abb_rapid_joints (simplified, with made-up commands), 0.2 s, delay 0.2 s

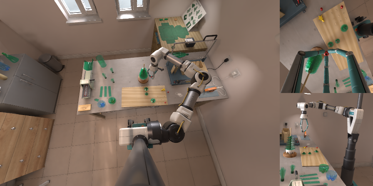R joints 103 41 -104 85 -81 85 100, 572 -172 279, 0 0 -100, -53 85 0, 13, tips 0 -12 199, 11 6 199, -12 7 199. Torso joints 415. Base. Camera 43 -13 1155, 37 -2 -93, -7 -100 0
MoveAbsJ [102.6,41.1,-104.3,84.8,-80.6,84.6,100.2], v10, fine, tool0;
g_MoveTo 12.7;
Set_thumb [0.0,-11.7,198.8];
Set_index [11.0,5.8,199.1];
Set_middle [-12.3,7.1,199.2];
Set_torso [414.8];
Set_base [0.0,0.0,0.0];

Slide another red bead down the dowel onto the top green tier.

MoveAbsJ [105.9,28.0,-102.3,62.9,-76.1,91.5,91.7], v500, fine, tool0;
g_MoveTo 0.0;
Set_thumb [0.0,-2.5,196.0];
Set_index [-3.0,-0.2,194.1];
Set_middle [1.6,-0.8,193.9];
Set_base [0.0,0.1,0.0];
